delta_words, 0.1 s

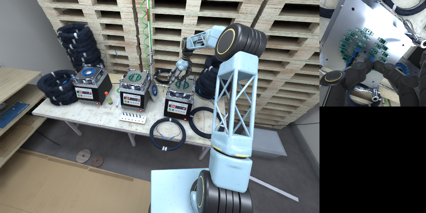R 173 654 853, -7 100 -2, -96 -8 -28, 0, tips 0 -12 176, 30 102 174, 0 10 178, -30 95 176. Base. Head -2 50. Camera 989, 0 76 65, 100 0 0

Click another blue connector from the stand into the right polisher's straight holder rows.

R left 1 tipaway 0 open 1t500511495i500506496m500483492r500500500 B500500500
